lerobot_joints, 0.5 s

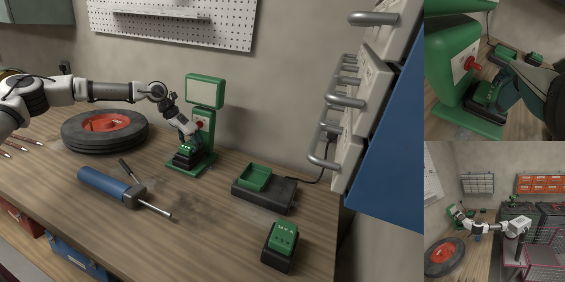R joints -38 72 -84 83 49 54 58, 973 -231 100, 22 1 -98, 0 -100 -1, 54, tips 16 11 125, 21 80 126, 4 80 126, -13 80 122. Camera 278 -669 549, 79 39 -47, 48 -88 7
{"j1.pos": -37.7, "j2.pos": 71.6, "j3.pos": -84.2, "j4.pos": 83.1, "j5.pos": 48.8, "j6.pos": 54.1, "j7.pos": 58.1, "grip.pos": 56, "thumb_x.pos": 15.6, "thumb_y.pos": 11.4, "thumb_z.pos": 124.7, "index_x.pos": 20.9, "index_y.pos": 80.0, "index_z.pos": 126.1, "middle_x.pos": 4.2, "middle_y.pos": 80.0, "middle_z.pos": 125.8, "ring_x.pos": -12.5, "ring_y.pos": 80.0, "ring_z.pos": 121.8}

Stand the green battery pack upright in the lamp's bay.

{"j1.pos": -40.4, "j2.pos": 66.6, "j3.pos": -85.8, "j4.pos": 86.0, "j5.pos": 45.0, "j6.pos": 51.3, "j7.pos": 49.7, "grip.pos": 89, "thumb_x.pos": 14.6, "thumb_y.pos": -3.6, "thumb_z.pos": 124.4, "index_x.pos": 20.9, "index_y.pos": 95.7, "index_z.pos": 125.7, "middle_x.pos": 4.2, "middle_y.pos": 96.0, "middle_z.pos": 125.3, "ring_x.pos": -12.6, "ring_y.pos": 96.4, "ring_z.pos": 122.0}
